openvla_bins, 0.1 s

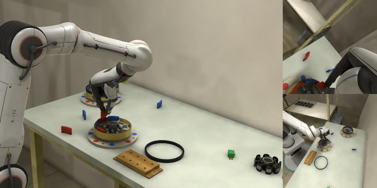R -133 54 1424, 0 82 57, -82 -33 47, 0, tips 22 55 176, 23 78 178, 9 64 89, -14 61 79, -31 59 72. Base. Camera 1544, 4 -93 -37

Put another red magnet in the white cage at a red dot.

142 135 118 127 139 132 0 128 128 128 128 128 128 128 128 128 128 128 128 128 128 128 128 128 128
